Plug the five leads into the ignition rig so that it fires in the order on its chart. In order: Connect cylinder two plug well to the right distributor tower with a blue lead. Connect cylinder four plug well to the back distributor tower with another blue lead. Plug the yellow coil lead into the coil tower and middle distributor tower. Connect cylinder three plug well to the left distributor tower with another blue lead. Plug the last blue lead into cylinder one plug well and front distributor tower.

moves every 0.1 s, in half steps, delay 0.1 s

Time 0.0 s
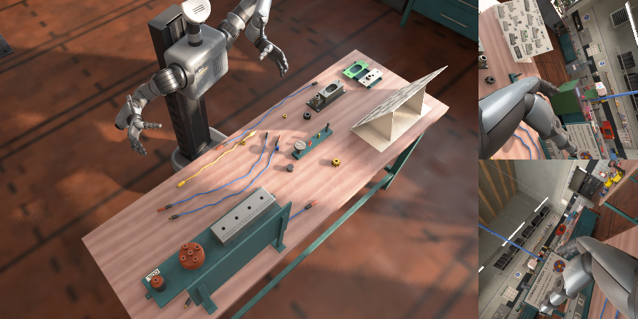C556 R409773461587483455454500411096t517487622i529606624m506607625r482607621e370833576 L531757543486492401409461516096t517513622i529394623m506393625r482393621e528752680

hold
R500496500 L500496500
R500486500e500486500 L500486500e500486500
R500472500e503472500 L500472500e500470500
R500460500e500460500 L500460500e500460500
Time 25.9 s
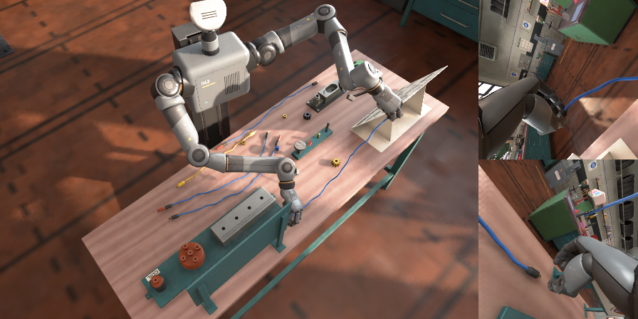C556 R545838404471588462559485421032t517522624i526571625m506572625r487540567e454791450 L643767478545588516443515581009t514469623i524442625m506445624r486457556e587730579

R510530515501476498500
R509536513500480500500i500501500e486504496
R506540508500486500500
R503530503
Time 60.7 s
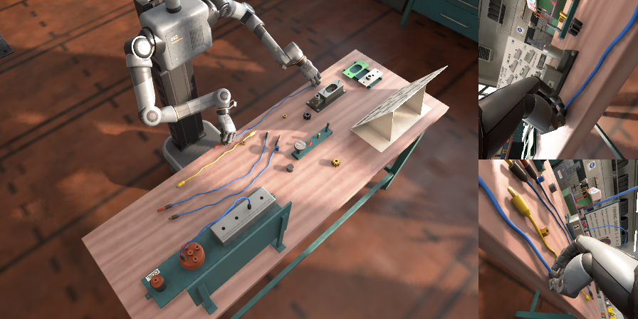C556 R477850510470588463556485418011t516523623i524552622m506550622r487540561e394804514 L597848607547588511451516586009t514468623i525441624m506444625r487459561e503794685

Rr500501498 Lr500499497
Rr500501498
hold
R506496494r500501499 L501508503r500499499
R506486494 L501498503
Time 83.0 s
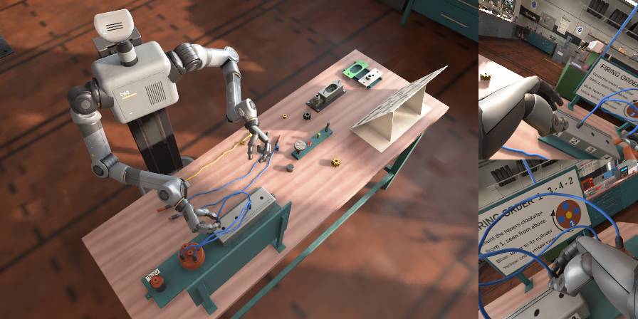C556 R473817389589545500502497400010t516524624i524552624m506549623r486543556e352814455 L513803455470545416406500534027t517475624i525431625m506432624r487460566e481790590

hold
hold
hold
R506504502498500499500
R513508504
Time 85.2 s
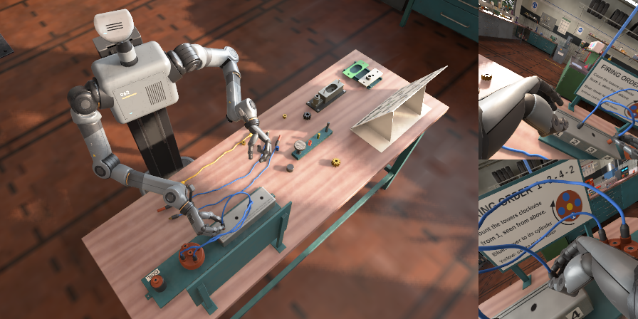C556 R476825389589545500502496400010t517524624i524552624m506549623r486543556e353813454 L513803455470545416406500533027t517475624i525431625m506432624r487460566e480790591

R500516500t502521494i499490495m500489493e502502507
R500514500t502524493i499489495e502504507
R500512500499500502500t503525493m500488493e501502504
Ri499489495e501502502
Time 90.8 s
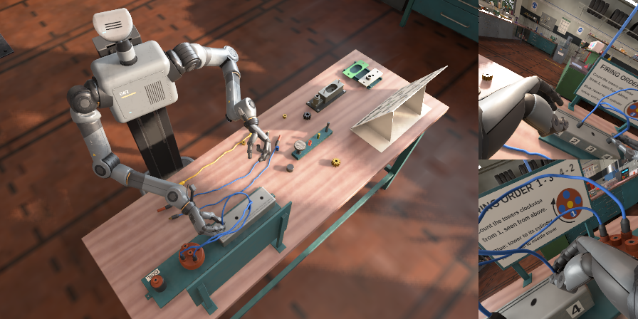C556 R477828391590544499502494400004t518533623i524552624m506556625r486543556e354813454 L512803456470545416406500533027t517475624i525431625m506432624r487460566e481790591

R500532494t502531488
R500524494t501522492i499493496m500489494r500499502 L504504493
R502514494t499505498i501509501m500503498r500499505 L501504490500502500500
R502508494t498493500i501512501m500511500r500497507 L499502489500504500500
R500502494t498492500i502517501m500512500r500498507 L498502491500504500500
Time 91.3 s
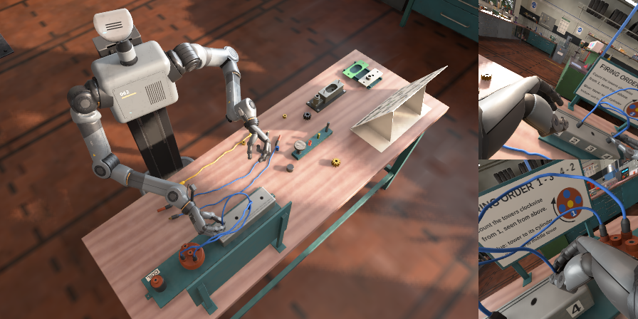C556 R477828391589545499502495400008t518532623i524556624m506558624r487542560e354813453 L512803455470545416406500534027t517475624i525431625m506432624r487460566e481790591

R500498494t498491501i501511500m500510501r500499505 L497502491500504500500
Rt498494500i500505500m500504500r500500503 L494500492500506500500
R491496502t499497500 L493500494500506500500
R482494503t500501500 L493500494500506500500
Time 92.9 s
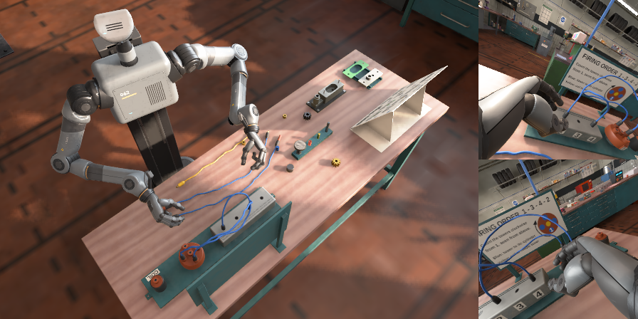C556 R435814398589546501503497400028t517524624i525569625m506569625r487540566e312806456 L504804447454545424415500552027t517475624i525431625m506432624r487460566e491782586

R404478473e415430506 L493500494500506500500
R404478473502498501500e421428512 L493500494500506500500
R407478476502498501500e430426517 L493500494500504500500
R411478477 L495500494500504500500
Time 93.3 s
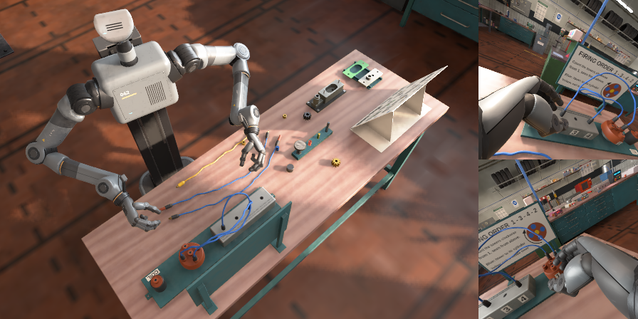C556 R414809392589545503505498400028t517524624i525569625m506569625r487540566e293791458 L503804446450545426417500556027t517475624i525431625m506432624r487460566e494780584

R423478479500498500500 L495500494500504500500
R436482483502498499500 L497500495500504500500
R452488486 L497502497
R466492490 L497502497500502500500
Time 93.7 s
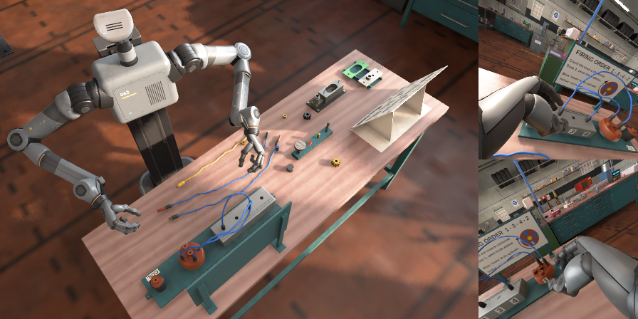C556 R398804388589545505506500400028t517524624i525569625m506569625r487540566e282776462 L502804445448545428419500558027t517475624i525431625m506432624r487460566e495779583

R481494494
hold
hold
hold
B496500503
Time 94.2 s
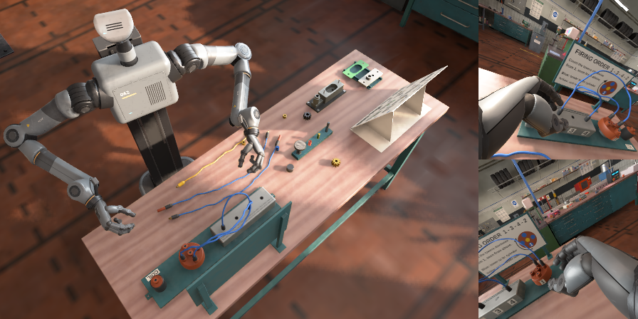C556 R394803387589545505506500400028t517524624i525569625m506569625r487540566e280772464 L501804444447545428419500559027t517475624i525431625m506432624r487460566e496778583

B485500510
B471499522
R497494510 L496494511 B458499533
B449498539
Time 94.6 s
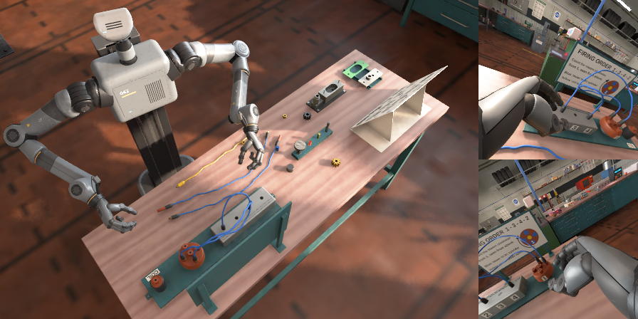C556 R396805392589545508509500400028t517524624i525569625m506569625r487540566e279772466 L501805452450546427417499556027t517475624i525431625m506432624r487460566e491778592

B444498540
L499498502 B446498539
B453498533
B464499526
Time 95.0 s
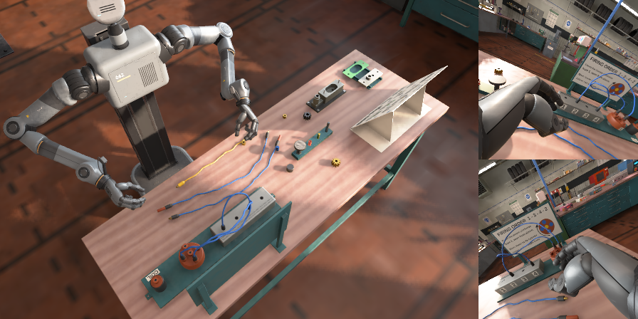C556 R400803416587545519521499402028t517524624i525569625m506569625r487540566e275773473 L497804490459545421411500546027t517475624i525431625m506432624r487460566e470778624

B478499515
R503504495 L502504492
hold
L505504491
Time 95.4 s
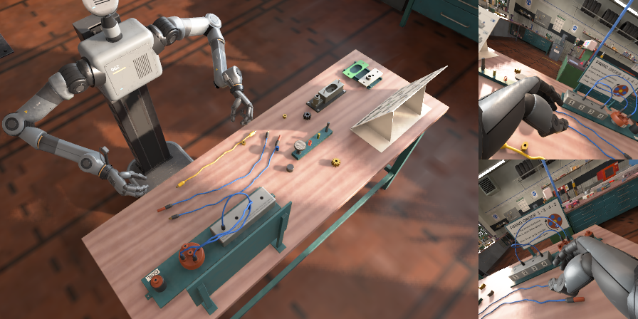C556 R400803427586545523526499404028t517524624i525569625m506569625r487540566e273773477 L493803505464545418409500541027t517475624i525431625m506432624r487460566e460778638

hold
hold
R501498510497500505500i500501500 L500498509505502496500m500499500
R510504510493498512500t500498500i500502500m500502500 L505504507510502490500t500502500i500498500m500497500
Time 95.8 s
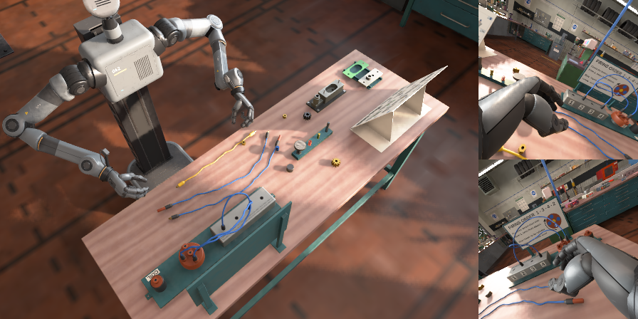C556 R401804426586545523526500403028t517524624i525569625m506569625r487540566e273772477 L494804503463545419409500541027t517475624i525431625m506432624r487460566e460778638

R518508512488496518500 L509508505517502486500
R521510516485496524500 L510510507520504484500i500498500
R521510520486496526500 L509508512522506480500
R523508524484496530500 L509508516526504478500
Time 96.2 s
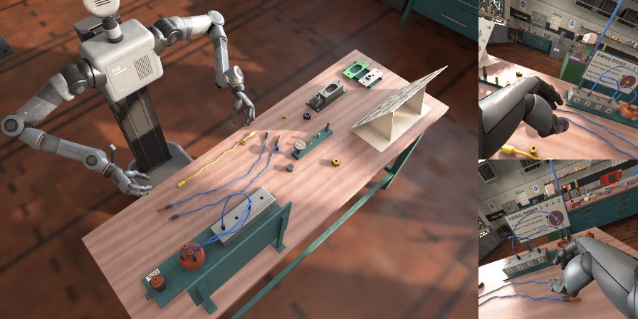C556 R404806428579558521528495404031t516523624i526571625m506571625r487540566e275768472 L496806505467558425410504543031t517477624i526429625m506429624r487460566e463772638

R523510524481496531500 L510510515527504476500
R523512524481496531500 L509512512527506476500
R524512522483496532500 L509512512529506477500
R526512523483496532500 L509512512529506477500
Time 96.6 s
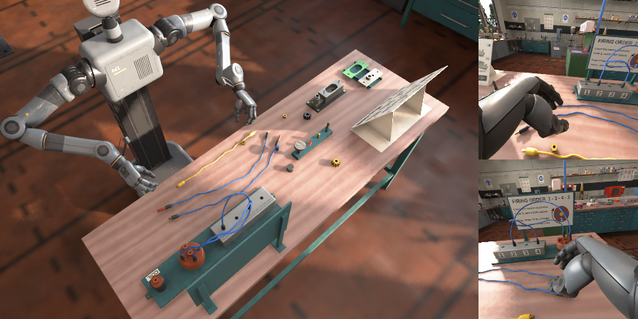C556 R408809434563576514533489406032t516522624i526571625m506571625r487540566e282763463 L498809509477576440413511548032t517477624i526429625m506429624r487460566e468762637

R525512525481496531500e548518467 L509512512528506479500e522456485
R526512528481494531500 L509512512526506478500e519462481
R527514526483494532500 L508512514527506476500e516476484
R527516526483496532500 L510512515527504476500e513486484
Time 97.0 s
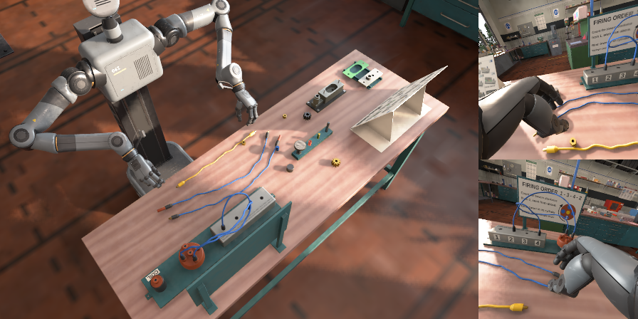C556 R413812439543590503539485409032t516522624i526571625m506571625r487540566e292767456 L501812512489590458418515555032t517477624i526429625m506429624r487460566e472753633

R527514526481496531500 L508514514527504476500e514496483
R527516526481494531500 L507516513528506479500e509510487
R527518526483494532500 L507516513528506479500e511516483
R525518525483496532500 L508518511527506476500
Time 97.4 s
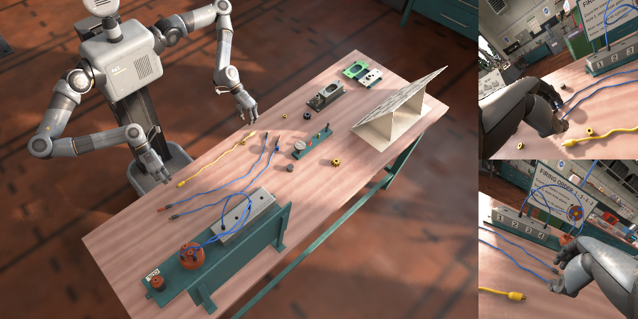C556 R418816444521597491546482413032t516522624i526571625m506571625r487540566e308774450 L503816516505597478423518561032t517477624i526429625m506429624r487460566e475752630

R525520525483496532500 L508520511527506476500
R527522526481496531500 L508522511528506479500
R527526526481496531500 L508526511528506479500
R525530525482496529500 L507530513527506476500
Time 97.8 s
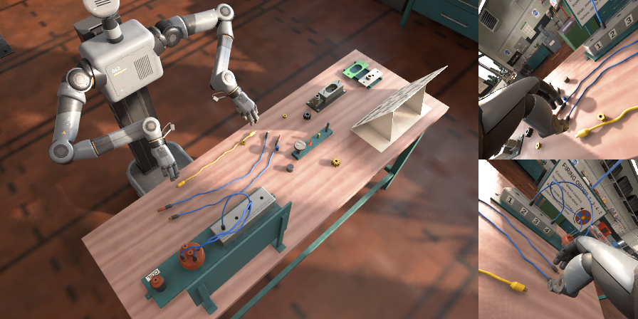C556 R423820449497597478553482417032t516522624i526571625m506571625r487540566e326780448 L506820519522597498429518568032t517477624i526429625m506429624r487460566e477758626

R522538523485496528500e571508507 L508538511526504478500
R519544519486496526500 L504544509522504480500
R510546510490496519500 L500546504517504486500
R503546504494498511500 L500546500509502491500
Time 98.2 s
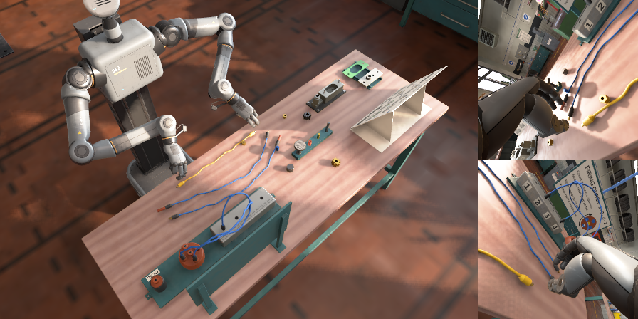C556 R428829454478591465560484421032t516522624i526571625m506571625r487540566e342783450 L508828522539591515434516574032t517477624i526429625m506429624r487460566e478767622

R499536502 L498536499505502496500
R498526499499500502500 L496528500504502497500
R498514499 L497514501501500498500
L500504500
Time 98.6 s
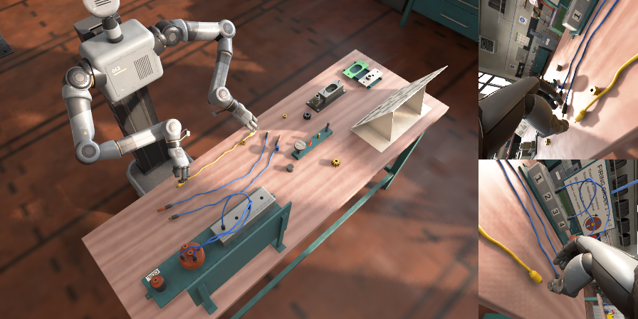C556 R428837454473588462561485422032t516522624i526571625m506571625r487540566e345786452 L508836522543588520436515575032t517477624i526429625m506429624r487460566e477773619

R502500501500498500500
hold
R500502500t500498500i500502500m500502500 L500500500t500502500i500498500m500498500
R499512502500498500500t500495500i501506500m500506500 L501512498t500506500i501495500m500495500
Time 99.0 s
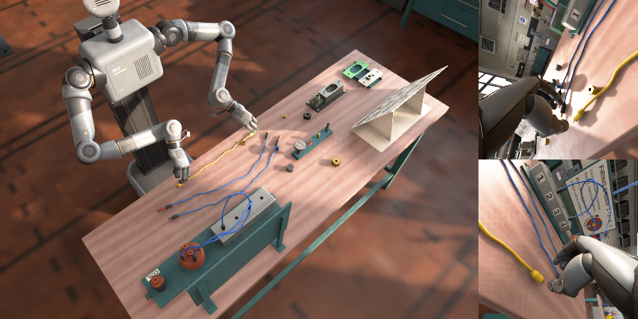C556 R428837454473588461562485423032t516522624i526571625m506571625r487540566e345786452 L508837522543588519436515575032t517477624i526429625m506429624r487460566e477774619

R500524504500496500500 L502524496m500495500
R500532504498494499500 L503532495500498500500
R500536504500494500500m500501500 L500536496e499518486
R501534503500496500500 L499534497
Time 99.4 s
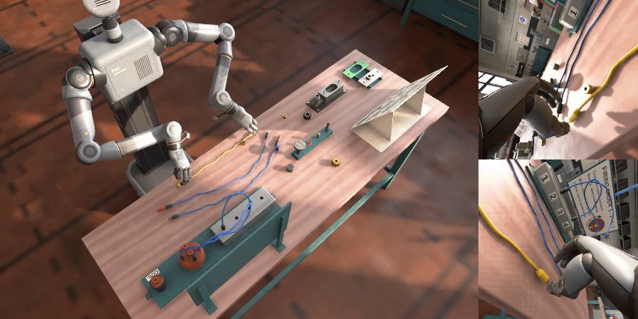C556 R428842455474588460564485425042t516518624i526576625m506577625r487540566e344787453 L509842522543588520435515575042t517482624i526424625m506424625r487460566e476777618

R500528500e505502503 L500528500
R500520500 L500520500
R500512500 L500512500
R499510502 L500508500
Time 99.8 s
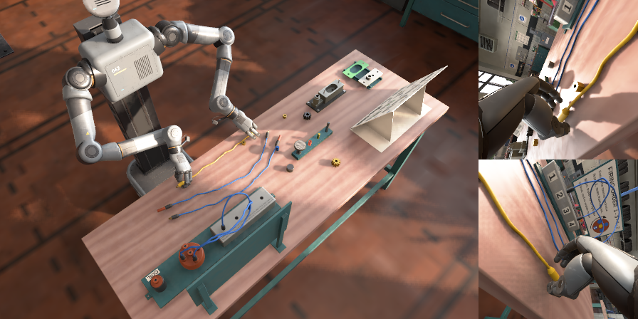C556 R428848455475588460565485426042t516518624i526577625m506577625r487540566e345788454 L509848521543588520435515575043t517483624i526424625m506423625r487460566e475780616

R500506500 L501510503
Rt501499500 Lt501500500
R499506497
Rt502498500 Lt502501500
Rt502498500 Lt503501500
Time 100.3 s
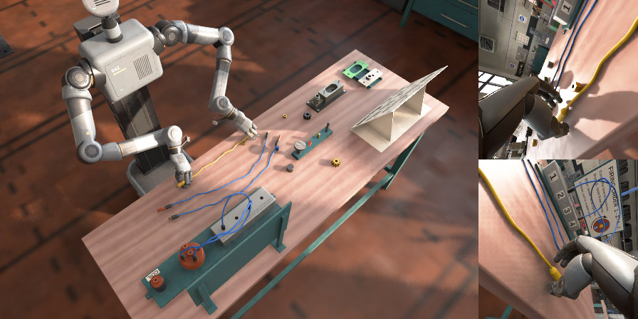C556 R428849455475588460565485426042t516518623i526577625m506577625r487540566e345789454 L508848521543588520435515575042t515482623i526424625m506423625r487460566e475780616

Rt502502500i500496500m500497500 Lt502497500i500503500m500503500
R499508497t501504501i499494500m500495500 L502506501t502495500i499505500m500505500
Ri499494500m500495500 L501504503i499506500m500505500
Rt501504500i499494500m500495500 L502506501i499506500m500505500
Rt502506500i499494500m500495500 L503508499t501496500i499506500m500505500
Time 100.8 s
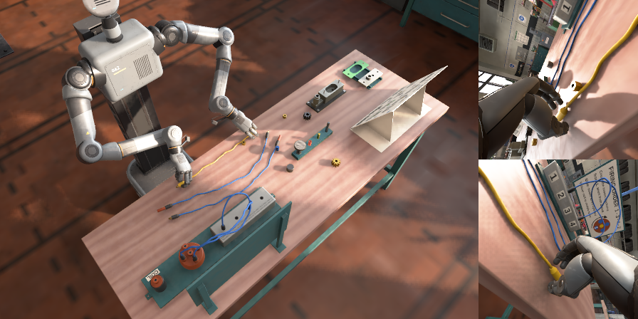C556 R428849456475588460565485426035t515520624i526570625m506572625r487540566e345789454 L508848522543588520435515575034t516480623i526429625m506428624r487460566e475780616

R498510495t502506500i499494500m500495500 Lt501496500i499506500m500505500
Rt502506500i499493500m500495500 L503508499t502495500i499506500m500505500
Rt502506500i499493500m500495500 Lt502495500i499506500m500505500
R500510496t503507500i499493500m500495500 L503510499t502495500i499506500m500505500
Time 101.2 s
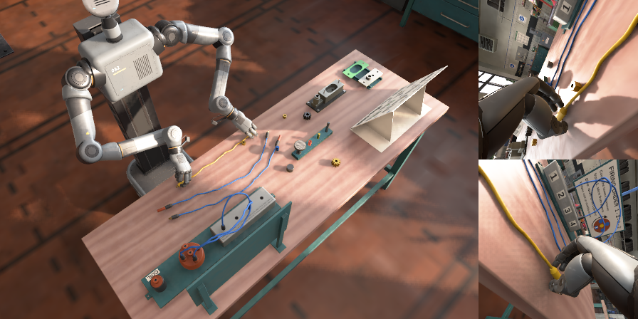C556 R428849456475588460565485426024t514523624i525563625m506565625r487540566e345789454 L508849521543588520435515575026t514478623i525437625m506435625r487460566e475780616

Rt503507500i499493500m500495500 Lt502494500i499506500m500505500
R500510496t503508500i499493499m500495500 Lt503494500i499507499m500505500
Rt503508500i499493499m500495500 L504510500t503493500i499507499m500505500
Rt503503499i500497499m500495500 Lt502494500i499507499m500505500
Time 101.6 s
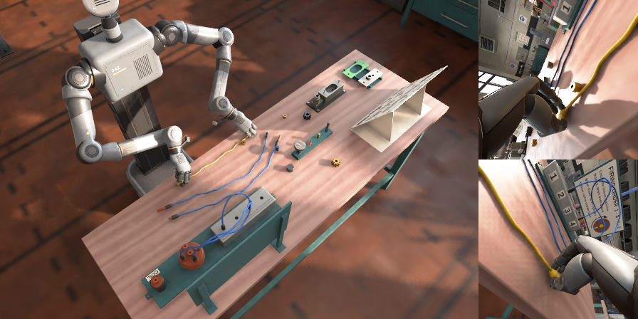C556 R428849455475588460565485426014t514527624i524556626m506559625r487540566e345789454 L508849521543588519435515575016t514474624i524443625m506441625r487460566e475781616

Rm500495500 Lt502499500i500502499m500505500
Rm500495500 Lt502499500m500505500
R501510498t503514497i499492497m500497498r500500499 L503510504t503492498i500506498m500502498
R499510497t504523494i499488496m500495496r500500497 Lt504483496i499510497m500504497r500500498
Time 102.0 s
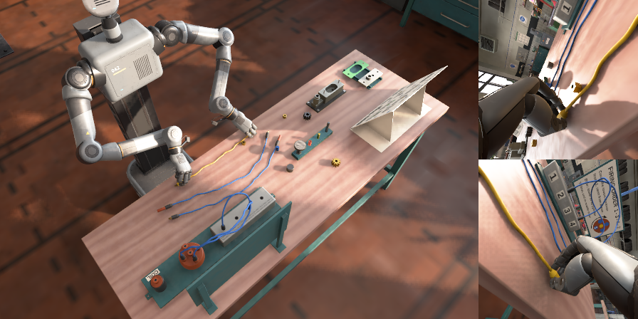C556 R428849455475588460565484426011t514527624i524556625m506554625r487540566e345789454 L508849521543588519435515575012t515473624i524444625m506446625r487460566e475781616

Rt505530490i499484494m500492494 Lt504475492i499514495m500508495r500500497
Rt505527491m500491495r500500497 Lt504474491i499515494
Rr500500497 Lt504475492i499516494m500509495r500500497
Rr500500497 Li499515494r500500497
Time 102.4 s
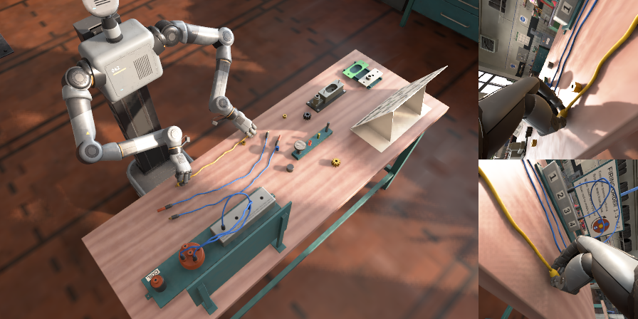C556 R429849455476588459565484426008t514530624i524555626m506554624r487540563e345789454 L508849521543588519435516575009t514470623i524445625m506446624r487460563e475781616

R499506497r500500497 L502506501
R498496499 L502496501r500500497
R500484500r500501497 L502484501
R502466501t505523493i499485494m500492496 L500464500t504479494m500508496r500499497
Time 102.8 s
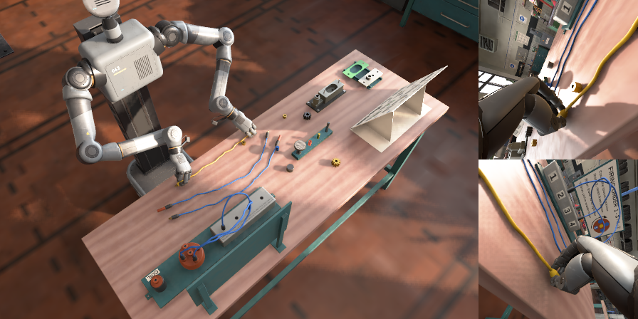C556 R428849455475588460565485426008t514530624i524556626m506554624r487540559e345789454 L508848521543588519435515575008t514471623i524445625m506446624r487460560e475780616

R503452504502500496500t505519495i499487495m500494497 L496452498499500502500t504483495i499512495m500506497
R503444504508502489500r500501499 L493442496491498509500
R504442502513504480500e476482485 L494436494482496516500t504482495r500499499
R503448504516506475500r500502499 L496440495478494520500
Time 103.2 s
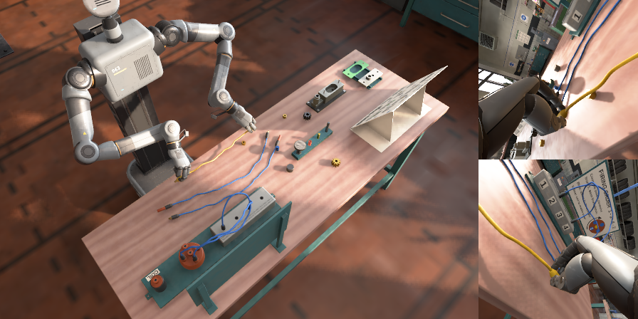C556 R429838456480591464563484424008t514530624i524556626m506554624r487541557e343787452 L507837520539591515434516573009t514471623i524445625m506446624r487459557e476775618

R504454505517506473500 L496446495475494521500e502448526
R504462505518504471500 L492454493474496522500
R501466503518504471500 L491458491474496522500
R498468499518506471500 L488464489474494522500
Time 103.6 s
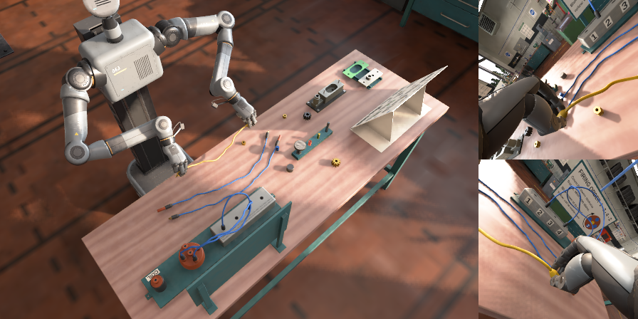C556 R431828457499597477557482420008t514530624i524556626m506554624r486543556e335784450 L505826518523597499428518568009t514471624i524445625m506446624r487458557e477764624

R497468496518506471500 L485468485474494522500
R495472493518504471500e448490499 L483472482471494523500
R493474492519504469500 L481474481471494523500
R491474488519506469500 L477476479474496522500
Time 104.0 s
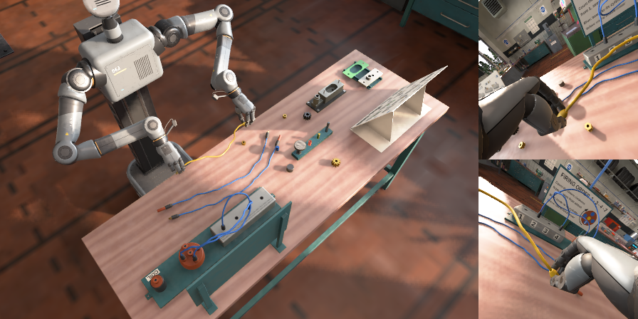C556 R431822456520597491549482415008t514530624i524556626m506554624r486543556e325783450 L501819514506598479422517561009t514471624i524445625m506446624r487458557e475759628

R488474484518506471500 L477478476474496522500
R484478482518504471500 L475480475474496522500
R484480480518504471500 L473482474474494522500e492520507
R484480480518506471500 L472484471472494521500e490530506
